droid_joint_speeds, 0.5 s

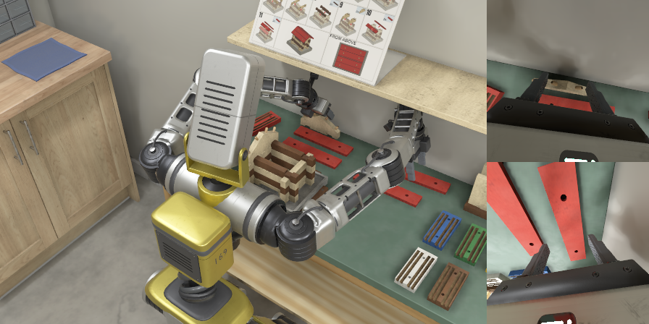R joints 99 17 -113 36 -83 89 -76, 622 -283 49, 1 -26 -97, 100 6 0, 75. L joints 105 17 -115 71 -105 53 64, 666 91 81, 64 0 -77, -1 -100 0, 73. Torso joints 329. Base. Camera -650 -665 1198, 57 48 -66, 62 -79 -4

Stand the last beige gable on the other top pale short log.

[0.00, 0.00, 0.00, 0.00, 0.00, 0.00, 0.00, 0.32, -0.04, 0.00, -0.02, 0.00, -0.04, -0.03, 0.03, 0.33, 0.000, 0.000, 0.000, 0.000]
